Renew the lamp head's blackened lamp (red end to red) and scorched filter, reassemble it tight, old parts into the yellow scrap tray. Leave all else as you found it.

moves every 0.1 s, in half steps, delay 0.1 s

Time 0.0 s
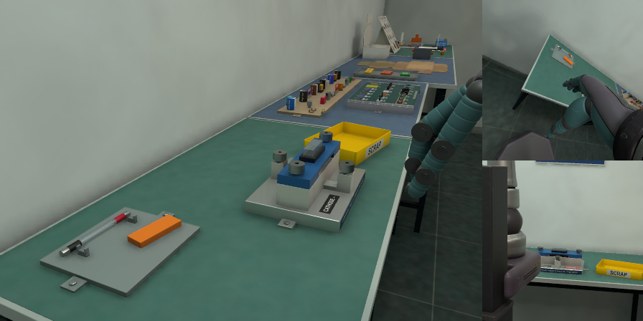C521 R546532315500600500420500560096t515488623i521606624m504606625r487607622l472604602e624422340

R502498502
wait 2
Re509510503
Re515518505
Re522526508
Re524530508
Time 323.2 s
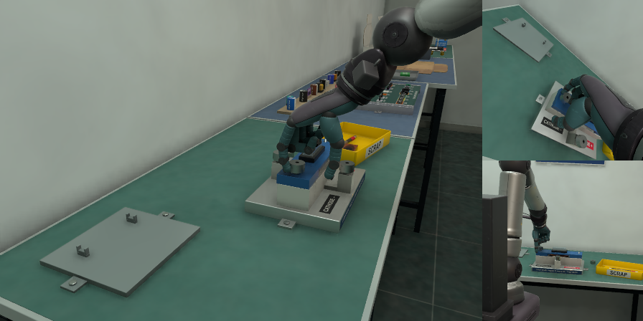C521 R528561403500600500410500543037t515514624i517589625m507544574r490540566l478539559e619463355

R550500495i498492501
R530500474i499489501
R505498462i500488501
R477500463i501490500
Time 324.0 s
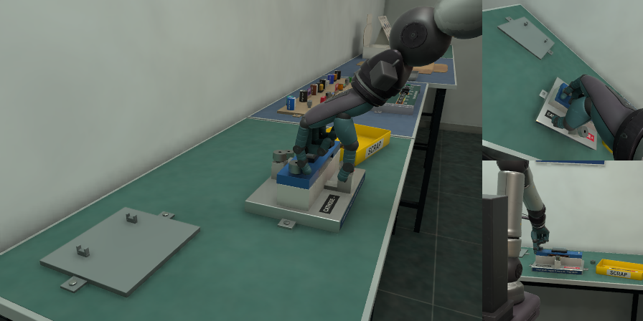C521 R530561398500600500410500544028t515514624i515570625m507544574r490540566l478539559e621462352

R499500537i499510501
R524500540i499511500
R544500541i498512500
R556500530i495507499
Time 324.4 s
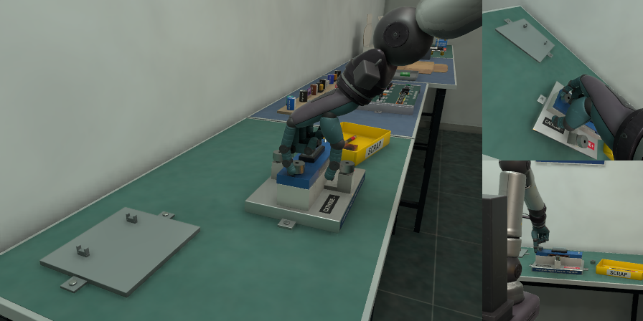C521 R527561401500600500409500542036t515514624i519585626m507544574r490540566l478539559e619463355

R554500505i495494500
R530498474i498489500
R503498463i500490500
R475500464i500492500
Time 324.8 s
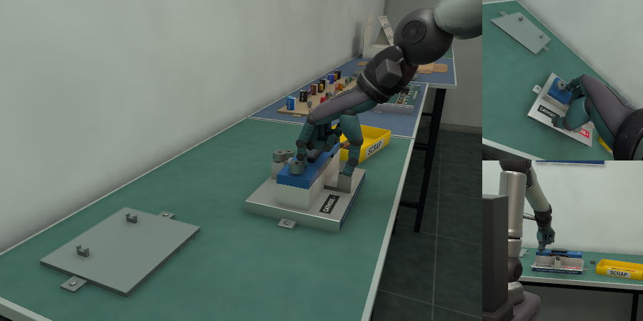C521 R535561403500600500410500544035t515513624i513584625m507544574r490540566l478539559e623462352

R458500471i501496501
R451500487i501501501
R453500509i501506501
R456496536i500509501
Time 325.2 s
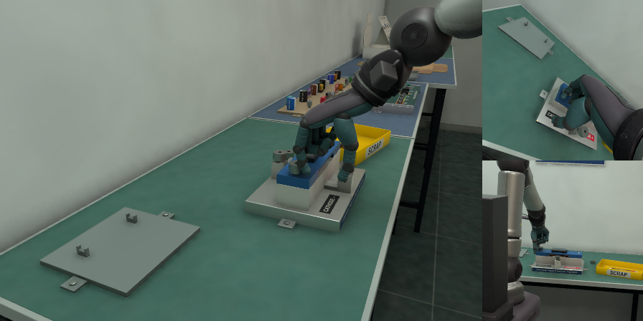C521 R529561398500600500410500544029t515514624i515571625m507544574r490540566l478539559e619462353

R461492554i500511500
R474490547i499511500
R489494526i499505500
Ri499499500
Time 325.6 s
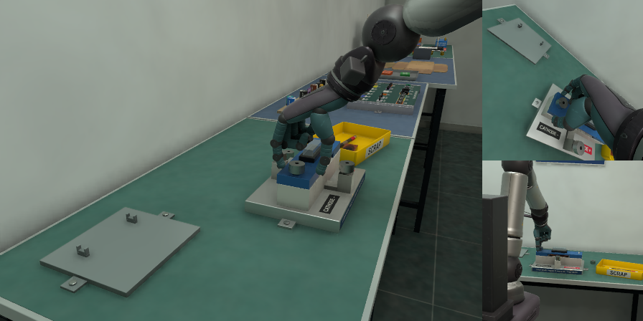C521 R523560405501600500410501544034t515514624i515582625m507544574r490540566l478539559e615464357

Ri500497500
hold
hold
hold
R504500501500474500500t500505500i500495500
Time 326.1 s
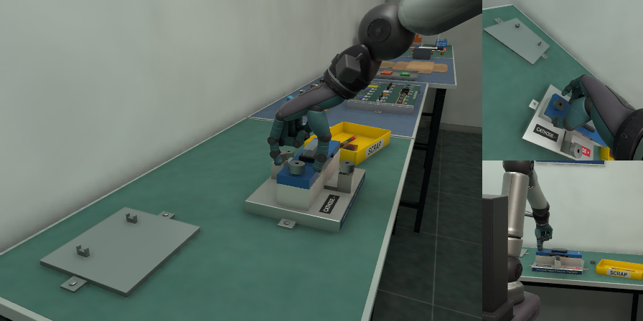C521 R522560405500600500410500544034t515513624i515581626m507544574r490540566l478539559e614464358

R504502501500446500500
R503502504500424500500i500495500
R500502500498406502500t500504500i500495500
R500502500498392502500t500504500i500494500
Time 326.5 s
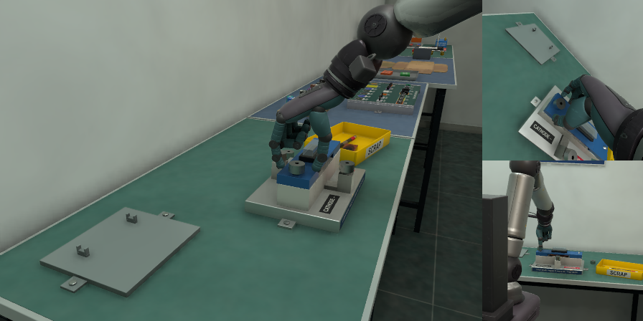C521 R523561406501600500401501513027t515518624i515576626m507544574r490540566l478539559e617466369

R502502500498382502500t500504500i500494500
R502502502498386502500t500504500i500494500
R504500501498420502500t500504500i500494500
Rt500504500i500494500
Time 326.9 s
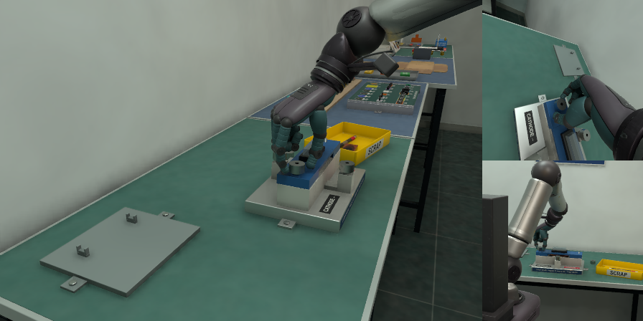C521 R522561406500600500414500448019t515522624i515569626m507544574r490540566l478539559e615475387

R504498499500488500500t500505500i500494500
R502500498t500505500i500499500
Rt500505500i500499499
Rt500505500
